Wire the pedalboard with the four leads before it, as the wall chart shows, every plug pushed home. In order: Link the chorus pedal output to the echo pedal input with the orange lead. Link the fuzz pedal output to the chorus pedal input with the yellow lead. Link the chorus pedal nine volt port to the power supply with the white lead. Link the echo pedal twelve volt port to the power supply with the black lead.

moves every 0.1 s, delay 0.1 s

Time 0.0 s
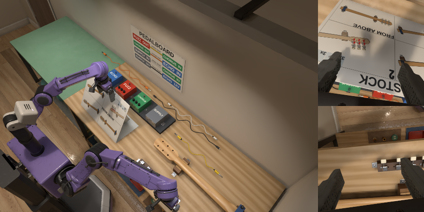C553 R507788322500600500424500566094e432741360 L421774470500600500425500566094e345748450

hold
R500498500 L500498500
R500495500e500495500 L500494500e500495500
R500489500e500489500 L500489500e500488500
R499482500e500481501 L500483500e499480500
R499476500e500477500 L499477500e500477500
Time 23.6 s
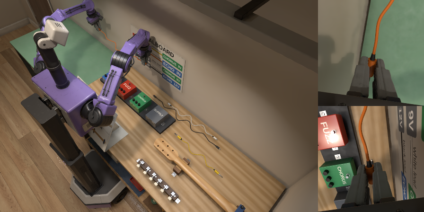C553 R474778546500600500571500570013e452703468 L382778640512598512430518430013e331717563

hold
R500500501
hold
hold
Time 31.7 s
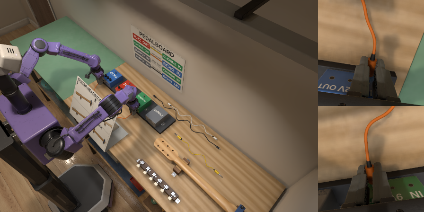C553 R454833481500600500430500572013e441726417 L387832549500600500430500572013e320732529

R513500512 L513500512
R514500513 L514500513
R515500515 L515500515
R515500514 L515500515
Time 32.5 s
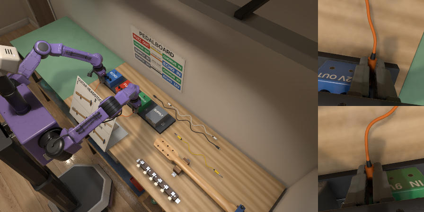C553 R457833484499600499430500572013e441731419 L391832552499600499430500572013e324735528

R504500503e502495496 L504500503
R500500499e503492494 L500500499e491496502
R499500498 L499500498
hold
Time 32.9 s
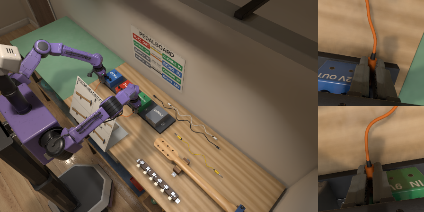C553 R457833484500600500430500572013e442730418 L391832552500600500430500572013e323734529

hold
hold
R501499499 L501499500
R502499500500500500510 L502499501500500500510
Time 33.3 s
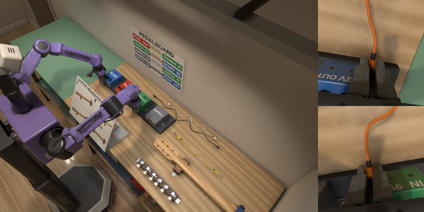C553 R457833484500600500430500572013e442729417 L391832552500600500430500572013e322734529

hold
hold
hold
R500498501 L501498501
R500487501 L501487501
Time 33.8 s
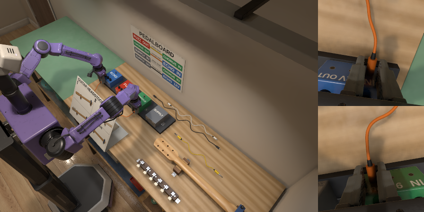C553 R457832484500600500430500572023e442729417 L391832552500600500430500572023e323734529

R500473500 L501473501
R501457500 L501455501
R500446500 L500445500e486475497
R500440500 L500439500e486474496
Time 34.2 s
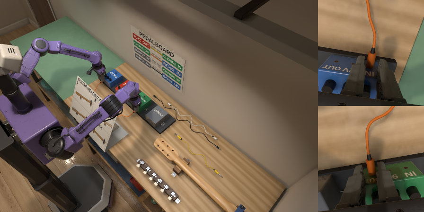C553 R457825484500600500430500572023e442724415 L391825553500600500430500572023e321730528

R498439499 L498441498e486476495
R496440496 L496441497e486475494
R491443492 L491444492e481475494
R481455482 L480456482
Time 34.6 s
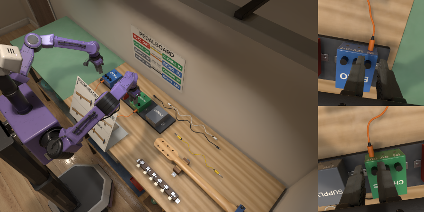C553 R457803484500600501430500572023e440712410 L391803552501600501430500572023e315720527

R471469473e494469471 L471470472
R468485469e495475472 L468485470
R473494474e496483478 L473494474
R484499484e497490488 L484499484
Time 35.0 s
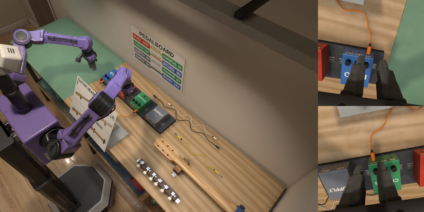C553 R449790476501600501430500572023e437701400 L383790544501600501430500572023e304713525

Re499496495 L493501493
hold
hold
hold
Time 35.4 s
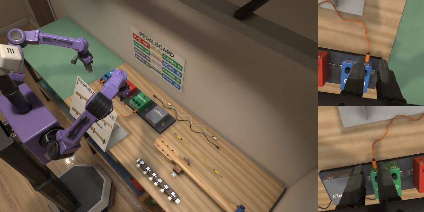C553 R445790472500600501430500572023e437699397 L379790541500600500430500572023e299712524

hold
hold
R499500500
L500500500
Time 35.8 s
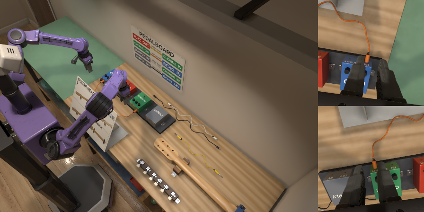C553 R445790472500600501430500572023e437699397 L378790540500600500430500572023e299712524

hold
hold
hold
B500500496
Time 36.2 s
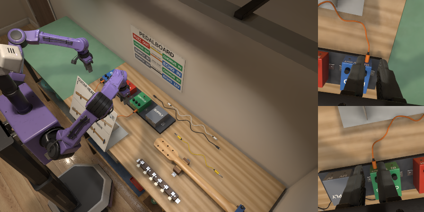C553 R444790472500600500430500572023e437699397 L378790540500600500430500572023e299712524

B500500490
L500500500 B500500482
B500500475
R501500498 B500500467
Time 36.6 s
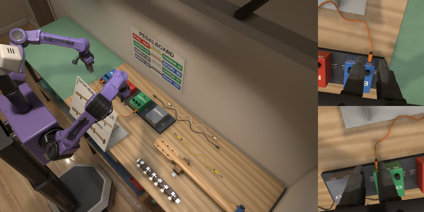C553 R446790470500600500432500573023e436699394 L381790539500600500432500573023e302712525

L501499499 B500500460
B500500454
L501500499 B500500448
L501500499 B500500442
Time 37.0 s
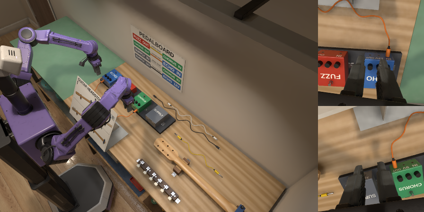C553 R452790456500600500440500580023e435698383 L396790533500600500441500580023e315712528

R501500499 B500500436
B500500431
R500500498500501500500 B500500426
B500500422
